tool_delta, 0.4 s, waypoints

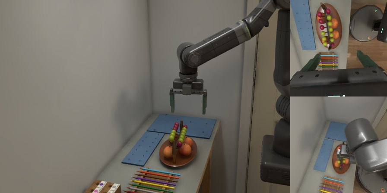R 146 462 1106, 0 100 0, 97 0 -26, 110. Camera 703, -2 34 94, 100 5 0

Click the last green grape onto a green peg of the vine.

done
